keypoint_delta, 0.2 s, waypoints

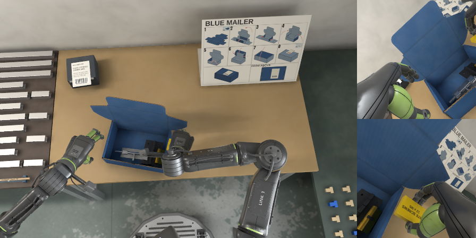R -4 1173 331, 2 100 3, 23 -3 97, 40, tips 15 18 124, 23 73 126, 6 74 125, -10 42 56, -22 42 51. L -294 1104 305, 11 95 29, -35 31 -88, 70, tips 15 -4 124, 24 -89 126, 6 -89 126, -10 -40 66, -21 -40 59. Base. Camera 1290, 0 94 35, 100 0 0

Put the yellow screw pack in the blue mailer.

R441498501502499509493501481t501511498i499494499m500495499r500500500l501499501 L500500500500501500501501500t500500500i500499500m500500500r500500499l500500500 B500500500
